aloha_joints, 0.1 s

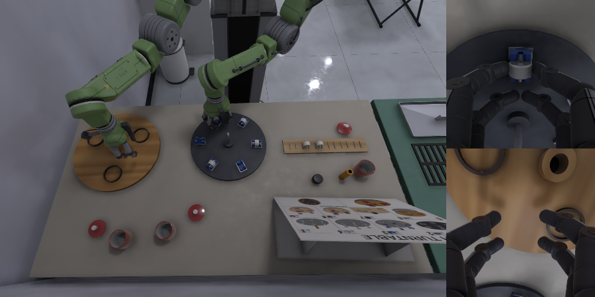R joints 30 1 53 44 139 121 -88, 487 -435 84, 0 0 -100, -96 -28 0, 43, tips 18 -30 147, 18 30 147, -18 29 146, -18 -30 146. L joints -48 2 24 76 134 128 119, 362 -114 42, 0 1 -100, -44 90 0, 21, tips 18 18 147, 18 -19 147, -18 -8 143, -18 9 143. Torso joints 782. Base. Camera 829 -74 774, -43 -3 -90, 0 100 -3
[-0.839, 0.033, 0.426, 1.321, 2.340, 2.228, 2.068, 0.17, 0.018, 0.018, 0.147, 0.018, -0.019, 0.147, -0.018, -0.008, 0.143, -0.018, 0.009, 0.143, 0.529, 0.021, 0.924, 0.763, 2.422, 2.108, -1.534, 0.34, 0.018, -0.030, 0.147, 0.018, 0.030, 0.147, -0.018, 0.029, 0.146, -0.018, -0.030, 0.146, 0.782, 0.000, 0.000, 0.000]

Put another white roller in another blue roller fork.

[-0.840, 0.036, 0.411, 1.319, 2.358, 2.200, 2.086, 0.05, 0.018, 0.009, 0.144, 0.018, -0.007, 0.143, -0.018, -0.008, 0.143, -0.018, 0.009, 0.143, 0.529, 0.021, 0.924, 0.763, 2.422, 2.109, -1.534, 0.34, 0.018, -0.030, 0.147, 0.018, 0.030, 0.147, -0.018, 0.029, 0.146, -0.018, -0.029, 0.146, 0.782, 0.000, 0.000, 0.000]
